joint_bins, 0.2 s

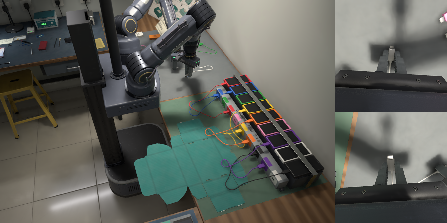R joints -11 52 23 114 -58 43 -132, 364 -16 63, 0 0 -100, -51 86 0, 15. L joints 27 58 39 128 -90 52 -114, 331 139 12, 0 0 -100, 35 94 0, 13. Torso joints 550. Base. Camera -86 -1170 998, 19 68 -71, 96 -28 -2

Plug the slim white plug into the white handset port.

128 128 128 128 128 128 128 0 128 128 128 128 128 128 128 0 128 128 128 128
